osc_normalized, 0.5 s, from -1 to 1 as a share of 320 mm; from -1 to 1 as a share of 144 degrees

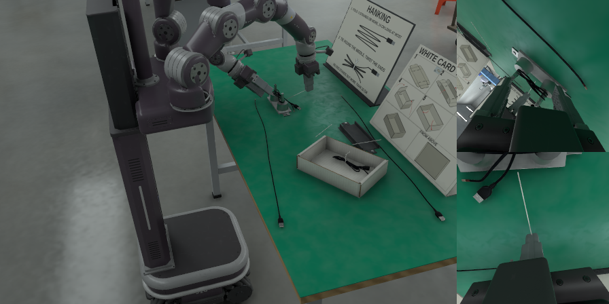R 550 66 42, 14 7 -99, -14 99 5, 0. L 368 58 63, 70 -30 -65, -12 85 -52, 75. Base. Camera -77 -1397 838, 16 81 -56, 97 -24 -7

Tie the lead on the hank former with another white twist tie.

[-0.001, -0.006, -0.001, 0.000, 0.000, 0.000, 1.00, 0.001, 0.001, 0.001, 0.000, 0.000, 0.000, -0.59, 0.000, 0.000, 0.000]
